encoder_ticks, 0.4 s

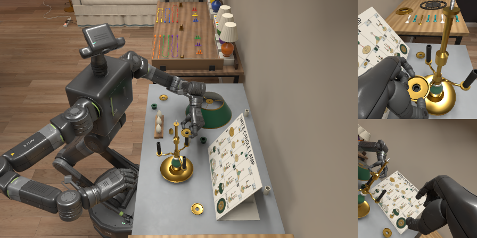R joints 96 113 -90 113 164 -58 -80, 323 -374 340, 36 54 -76, 42 64 65, 28, tips 15 17 124, 15 76 126, 7 44 74, -10 41 66, -21 39 59. L joints 43 33 -34 116 75 -80 23, 393 45 202, -36 -37 -86, -73 68 1, 31, tips 16 -16 108, 16 -78 109, 6 -45 63, -10 -43 56, -22 -42 51. Torso joints 259. Base. Camera 681 -864 1197, -24 69 -69, 94 33 0
3138,3334,1023,3334,3913,1388,1138,28,15,17,124,15,76,126,7,44,74,-10,41,66,-21,39,59,2534,2419,1667,3362,2906,1133,2309,31,16,-16,108,16,-78,109,6,-45,63,-10,-43,56,-22,-42,51,259,0,0,2048

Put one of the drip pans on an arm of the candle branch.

3138,3334,1023,3334,3913,1388,1138,27,15,17,124,15,76,126,7,43,73,-10,41,66,-21,39,59,2529,2419,1665,3359,2902,1138,2303,16,16,-22,107,17,-71,107,6,-45,63,-10,-43,56,-21,-42,51,259,0,0,2048
